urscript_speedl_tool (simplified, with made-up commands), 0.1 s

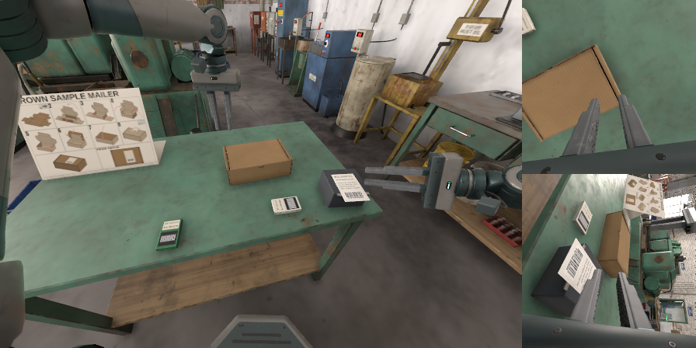R 308 343 355, -82 34 47, -13 -90 42, 25. L -127 286 545, -1 100 0, -100 -1 5, 30. Base. Head 1 43. Camera 482, 0 69 73, 100 0 0

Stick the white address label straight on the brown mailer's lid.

right: speedl(in_tool([0.000, 0.000, 0.000, 0.00, 0.00, 0.00]), a=5)
right: rq_move(206)
left: speedl(in_tool([0.000, 0.000, 0.000, 0.00, 0.00, 0.00]), a=5)
left: rq_move(195)
set_base([-0.062, 0.247, -0.48])
set_head([0.00, 0.00])
